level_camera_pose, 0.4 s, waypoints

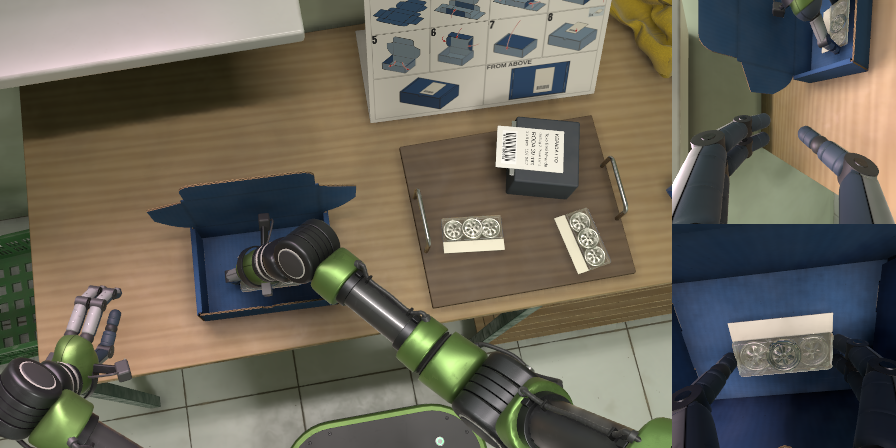R -119 1334 281, -1 100 9, 99 0 12, 101, tips 0 -59 146, 12 59 147, -12 59 146. L -338 1153 196, 20 55 81, 2 83 -56, 30, tips 0 24 146, 12 -23 147, -12 -23 147. Base. Camera 1354, 0 96 27, 100 0 0
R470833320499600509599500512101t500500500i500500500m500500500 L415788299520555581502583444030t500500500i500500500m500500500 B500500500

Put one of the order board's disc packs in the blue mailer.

R470833320499600509599500511110t500496500i500506500m500506500 L415788299521555581502583444031i500499501 B499500500
